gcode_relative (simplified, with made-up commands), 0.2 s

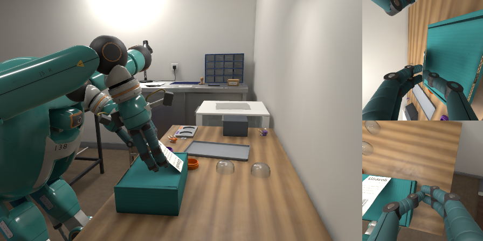R 593 -274 150, 35 12 -93, 32 -95 0, 0, tips 0 -3 142, 12 5 146, -12 6 146. L 518 -137 147, 80 11 -59, -59 -9 -81, 0, tips 0 7 145, 12 -7 146, -12 -5 146. Base. Camera 772 -741 363, -26 93 -24, 96 26 -2

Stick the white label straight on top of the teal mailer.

T1 G91 G1 X-2.9 Y18.0 Z-3.9 A2.6 B4.1 C-0.9 S0.0
T2 G91 G1 X-8.7 Y-1.0 Z-12.2
